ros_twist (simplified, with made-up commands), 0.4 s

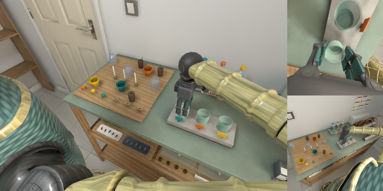R 598 -275 74, 2 -1 -100, -99 -14 -1, 51. Camera 120 -429 627, 56 45 -70, 59 -81 -5

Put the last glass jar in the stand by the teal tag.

twist: {linear: {x: 0.002, y: 0.001, z: -0.001}, angular: {x: 0.00, y: 0.00, z: 0.00}}
gripper: {position: 0.062}
